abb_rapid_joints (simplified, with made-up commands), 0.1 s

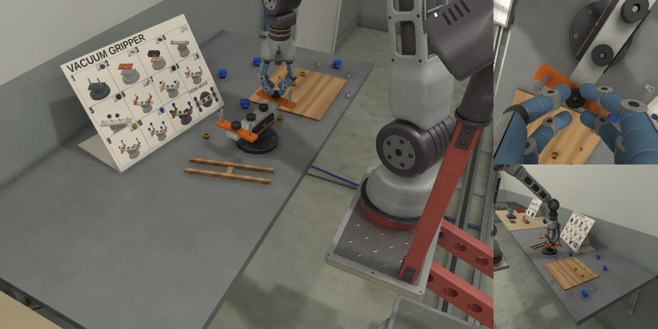R joints 22 12 120 0 48 -48, 696 -166 135, 0 0 -100, 90 44 0, 9, tips 18 -12 147, 18 13 147, -18 12 147, -18 -13 147. Torso joints 379. Base. Camera 270 809 750, 36 -67 -65, -88 -47 0
MoveAbsJ [22.5,12.0,119.6,0.2,48.2,-48.5], v10, fine, tool0;
g_MoveTo 9.2;
Set_thumb [18.1,-12.5,146.8];
Set_index [18.4,12.7,146.7];
Set_middle [-18.4,12.4,146.8];
Set_ring [-18.4,-12.8,146.7];
Set_torso [379.3];
Set_base [0.0,0.0,0.0];

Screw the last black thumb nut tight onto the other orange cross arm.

MoveAbsJ [22.5,12.1,119.6,0.3,48.2,-76.8], v10, fine, tool0;
Set_index [18.4,12.6,146.6];
Set_middle [-18.4,13.2,146.7];
Set_ring [-18.4,-13.0,146.8];
Set_base [0.0,-0.2,0.0];
